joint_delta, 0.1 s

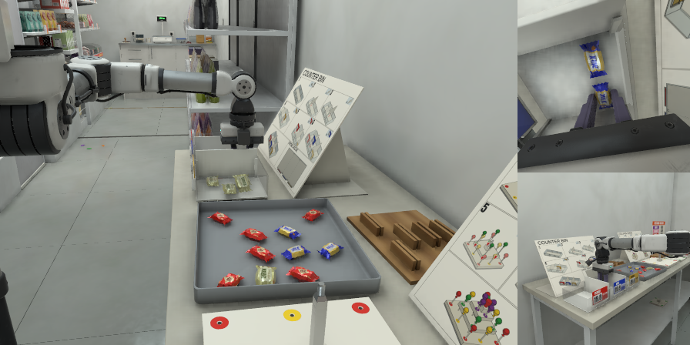R joints -74 94 94 94 87 87 88, 721 248 873, -1 0 -100, 95 -30 -1, 27. Torso joints 620. Base. Camera 275 -707 1247, 44 83 -35, 89 -46 2

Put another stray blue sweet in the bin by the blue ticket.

R500500500500500500500515
